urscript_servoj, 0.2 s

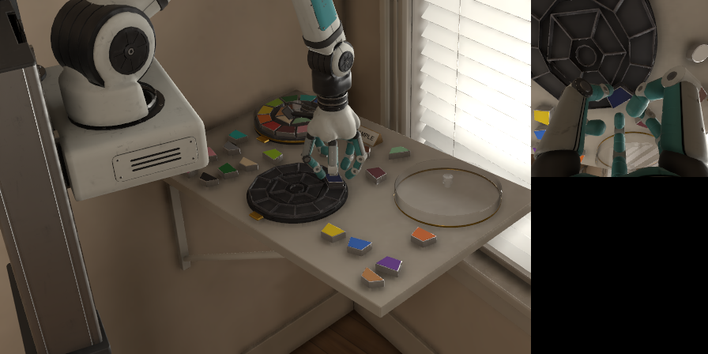R joints -24 56 105 1 19 34, 505 200 45, 0 0 -100, 98 -18 0, 41, tips 0 -29 147, 26 -9 108, 17 23 147, -17 23 147, -25 -9 108. Torso joints 874. Base. Camera -103 -1139 956, 27 80 -53, 93 -37 -8
servoj([-0.4184, 0.9777, 1.8278, 0.0133, 0.3310, 0.5849])
rq_move(188)
set_thumb([0.000, -0.029, 0.147])
set_index([0.026, -0.009, 0.108])
set_middle([0.017, 0.023, 0.147])
set_ring([-0.017, 0.023, 0.147])
set_little([-0.025, -0.009, 0.108])
set_torso([0.874])
set_base([0.000, 0.000, 0.0000])

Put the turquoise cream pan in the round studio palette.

servoj([-0.4439, 0.9500, 1.8392, 0.0104, 0.3503, 0.5421])
set_index([0.026, -0.009, 0.109])
set_middle([0.017, 0.024, 0.146])
set_little([-0.026, -0.008, 0.109])
